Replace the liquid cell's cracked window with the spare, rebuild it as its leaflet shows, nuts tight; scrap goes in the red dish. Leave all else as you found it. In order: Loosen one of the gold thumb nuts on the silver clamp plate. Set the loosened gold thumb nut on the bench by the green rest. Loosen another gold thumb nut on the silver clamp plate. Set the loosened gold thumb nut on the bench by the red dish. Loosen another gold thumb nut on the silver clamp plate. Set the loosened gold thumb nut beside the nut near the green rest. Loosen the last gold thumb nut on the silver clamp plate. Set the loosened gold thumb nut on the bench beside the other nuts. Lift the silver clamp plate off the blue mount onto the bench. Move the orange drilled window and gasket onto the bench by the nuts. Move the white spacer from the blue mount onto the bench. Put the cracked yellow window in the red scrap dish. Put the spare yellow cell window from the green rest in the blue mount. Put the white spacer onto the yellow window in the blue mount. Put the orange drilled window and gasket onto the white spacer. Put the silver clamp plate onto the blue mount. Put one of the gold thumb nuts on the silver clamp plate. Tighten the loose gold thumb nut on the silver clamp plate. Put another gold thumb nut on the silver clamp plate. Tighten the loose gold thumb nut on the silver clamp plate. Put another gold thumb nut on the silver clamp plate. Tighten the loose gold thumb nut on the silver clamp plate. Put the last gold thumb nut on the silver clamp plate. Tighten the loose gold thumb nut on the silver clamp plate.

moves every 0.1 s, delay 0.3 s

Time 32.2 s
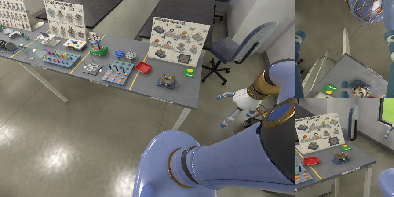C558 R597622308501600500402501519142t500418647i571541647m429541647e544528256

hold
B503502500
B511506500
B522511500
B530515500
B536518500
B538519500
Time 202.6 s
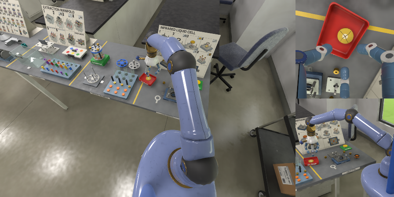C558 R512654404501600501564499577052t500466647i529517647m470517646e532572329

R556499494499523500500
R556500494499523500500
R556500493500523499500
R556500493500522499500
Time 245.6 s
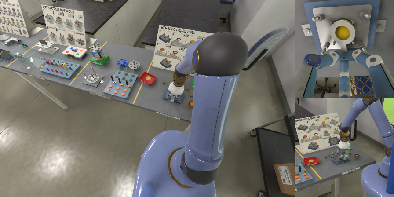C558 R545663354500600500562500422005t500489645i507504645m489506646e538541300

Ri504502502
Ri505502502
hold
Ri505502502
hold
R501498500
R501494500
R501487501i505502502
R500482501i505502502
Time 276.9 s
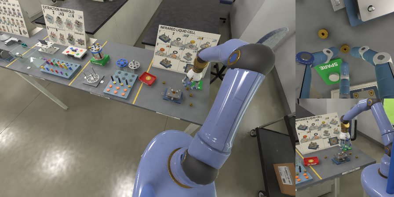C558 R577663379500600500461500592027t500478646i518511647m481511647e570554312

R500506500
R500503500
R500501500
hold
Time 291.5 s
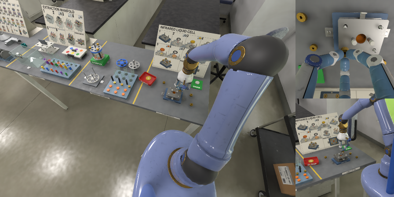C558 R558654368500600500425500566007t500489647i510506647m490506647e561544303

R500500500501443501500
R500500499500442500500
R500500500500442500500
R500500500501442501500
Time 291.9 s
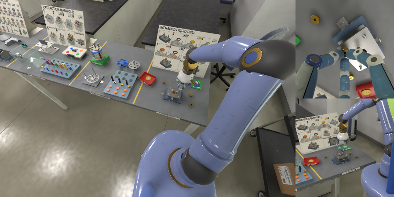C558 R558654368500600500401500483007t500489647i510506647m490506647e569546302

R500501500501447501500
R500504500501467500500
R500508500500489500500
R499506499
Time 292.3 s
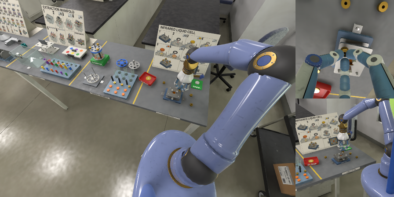C558 R558654368500600500450500413007t500489647i510506647m490506647e576549302

R500503500m501499500
hold
Ri499500500
R500503500500505500500
R500503500500525500500m501500499
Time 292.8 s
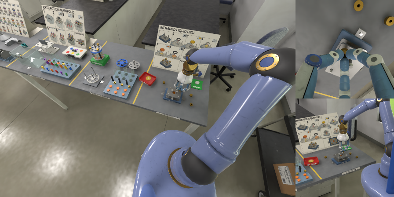C558 R558656368500600500468500405006t500489647i510506647m490506647e579551303

R500504500499547500500
R500504500499557500500
R500504500499559499500m501499500
R500504500499559499500i498500500
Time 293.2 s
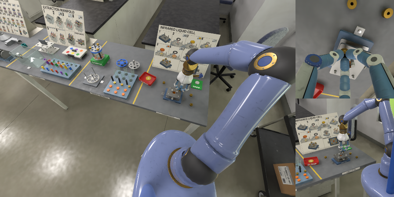C558 R558656368500600500445500416006t500489647i510505646m490506647e577550303

R501504500499559500500m502499500
R501504500500559500500
R501504500499559499500
R501504500499559499500m502498500
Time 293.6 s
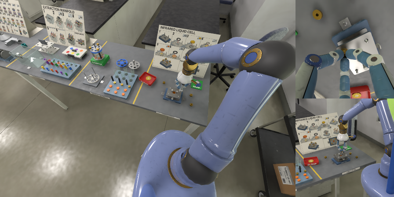C558 R558656368500600500401500489006t500489647i510505646m490506647e570547303

R501504500499560500500
R501504500499560500500i497501500
R501504499499559499500
R501504499499559499500
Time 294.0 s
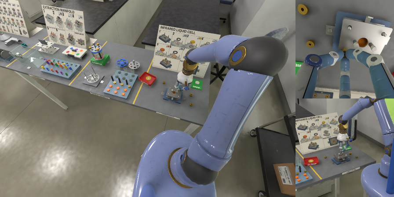C558 R558656369500600500428500570006t500489647i510505647m491506647e562545304

R501505499499559500500t500501500m501497499
R501505499499559500500i496502500
R501505499499559499500
R501505499499559499500e489501503
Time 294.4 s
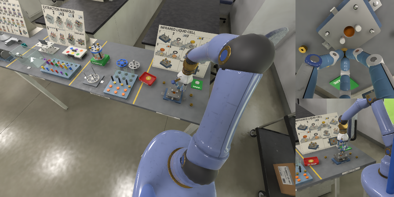C558 R558656369500600500509500600006t500489647i510505647m491506647e556544304

R501505499499559499500i496502499
R501505499499560500500
R500505499500560500500m501498499
R500505499500559499500
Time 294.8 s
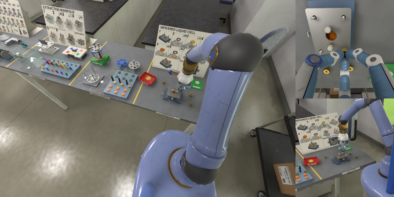C558 R558656369500600500583500556005t500490647i510504647m491505647e550544305

R500504500499559499500
R500504500499559500500i497502500
R500504500500559500500t500499500
R500504500499559499500m502498499
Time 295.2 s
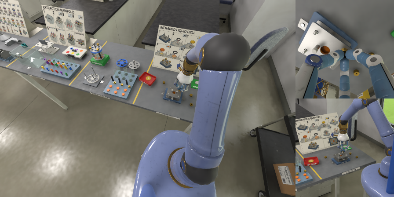C558 R558656368500600501596500471005t500490647i509505647m490505647e544544306

R500504500499555499500
R500499501500534499500i498501500
R500495501500509500500i499501500m503499499
R500495501500478500500
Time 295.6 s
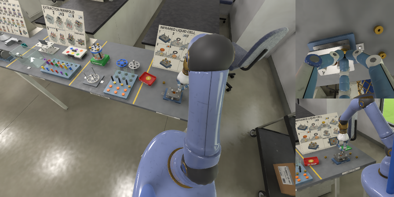C558 R558656368500600500539500408005t500490646i508506646m490505647e537545307

R500497500500454500500i501499499
R500499500500445500500i502499500m500501500
R501500500500443501500i502499500m499501501
R500500499500442501500
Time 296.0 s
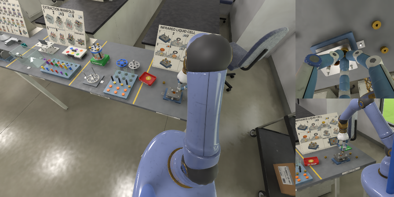C558 R558654368500600500544500410004t500489646i507507647m492504646e536545306

R500500500501442501500
R500500500501443501500
R500500500500443501500
R500500500500442500500
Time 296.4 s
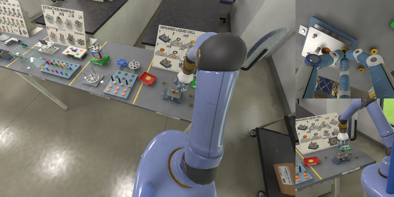C558 R558654368500600500597500477005t500489646i509505646m491505647e542544305

R500499500500442500500
R500499500500443501500
R500500500500443501500
R500500500500442501500
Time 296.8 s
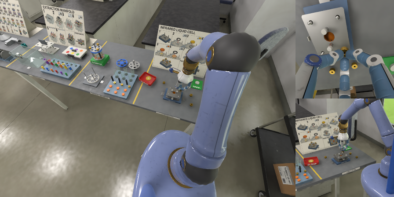C558 R558654368501600500579499561005t500489646i509505646m491505647e548543304

R500500500500442501500
R500500500501443500500
R500500499501443500500
R500500499500442500500
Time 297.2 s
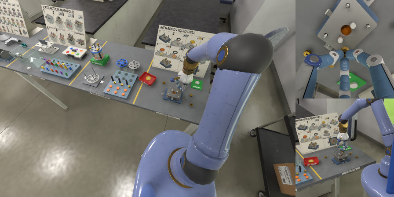C558 R558654368500600500503500600005t500489646i509505646m491505647e554543304

R500500500500442501500
R500500501500443501500
R500500500500443500500
R500500500501442500500
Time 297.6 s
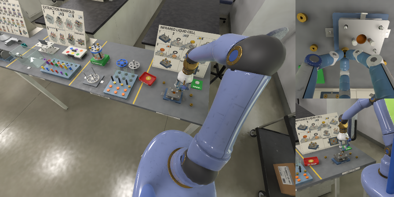C558 R558654368500600500424500565005t500489646i509505646m491505647e560544303

R500500499501442501500
R500500499500443501500e520507499
R500499500500443500500
R500500500501443500500
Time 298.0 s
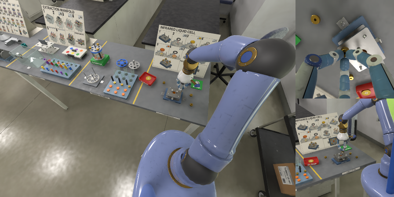C558 R558654368500600500401500483005t500489646i509505646m491505647e566545302

R499501500501446501500
R500505500500466500500
R500508500500489500500
R499506500
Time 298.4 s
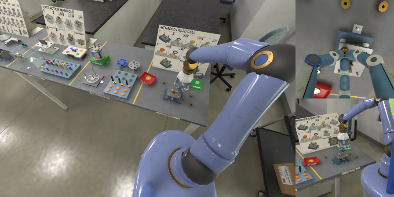C558 R558654368500600500450500414005t500489646i509505646m491505647e574548302

R501504500
Rm498501501
Rm498502501
R501504500500505500500m497502502
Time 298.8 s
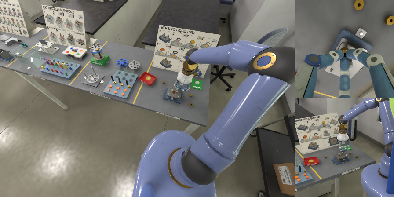C558 R558656368500600500468500405005t500489646i510506647m492504646e577550303

R501504500500525500500i499499500
R501504500499547499500
R501504500499557499500
R501504500499559499500t500500501m497502503
R501504500499559499500
